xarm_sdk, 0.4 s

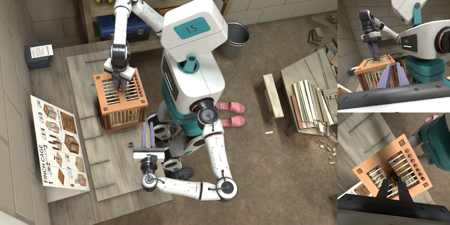R 368 -50 1118, 0 0 -100, -74 68 0, 26. L 303 179 1134, -27 -96 -7, -96 27 -1, 21. Base. Camera 542 706 2328, -26 -41 -87, -94 32 12
right.set_servo_cartesian([367.8, -49.6, 1118.1, 179.9, 0.1, -132.7])
right.set_gripper_position(171)
left.set_servo_cartesian([302.8, 179.4, 1133.8, -173.5, -86.0, -112.3])
left.set_gripper_position(137)
base.move(0.0, 0.0, 0.0)

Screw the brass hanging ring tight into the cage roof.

right.set_servo_cartesian([367.8, -50.1, 1118.2, 179.9, 0.1, -138.7])
right.set_gripper_position(347)
left.set_servo_cartesian([303.1, 179.2, 1133.8, -173.6, -86.0, -112.1])
base.move(-0.2, 0.0, 0.0)
